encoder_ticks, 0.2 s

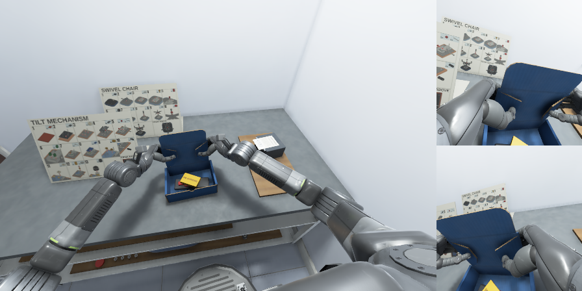R joints 34 32 -45 93 35 -34 73, 564 -62 912, 19 77 -61, 98 -20 5, 16, tips 16 33 122, 21 63 124, 4 67 124, -13 71 121, -28 68 109. L joints 32 29 -41 90 43 -35 61, 568 58 912, 15 -78 -61, -99 -15 -5, 7, tips 17 -40 121, 21 -60 123, 4 -63 124, -12 -69 121, -27 -72 109. Torso joints 348. Base. Head -14 45. Camera 76 -20 1442, 68 -17 -71, -24 -97 0
2430,2406,1531,3104,2447,1666,2881,16,16,33,122,21,63,124,4,67,124,-13,71,121,-28,68,109,2417,2372,1584,3073,2541,1651,2737,7,17,-40,121,21,-60,123,4,-63,124,-12,-69,121,-27,-72,109,348,0,0,2048,1889,2559

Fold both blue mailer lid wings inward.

2432,2406,1531,3102,2447,1666,2881,0,16,37,122,21,59,124,4,64,124,-13,70,121,-28,66,109,2421,2371,1583,3069,2543,1652,2736,0,16,-39,122,21,-56,122,4,-61,124,-12,-68,121,-27,-72,109,348,0,0,2048,1889,2559
